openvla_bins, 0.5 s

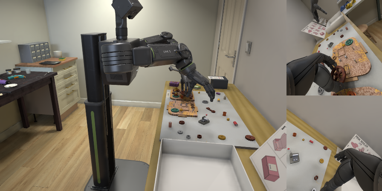R 239 5 843, 0 94 35, 94 12 -33, 81, tips 13 -10 103, 18 89 104, 3 90 105, -11 90 102, -24 88 86. L 261 -26 1249, 1 94 35, -25 -33 91, 45, tips 12 -9 105, 21 -66 105, 5 -67 105, -8 -35 47, -18 -35 43. Base. Camera 1314, 0 -94 -35

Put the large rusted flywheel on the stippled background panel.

128 128 128 128 128 128 255 128 128 128 128 128 128 128 128 128 128 128 128 128 128 128 95 150 117 128 134 131 94 128 128 128 128 128 128 128 128 128 128 128 128 128 128 128 128 128 128
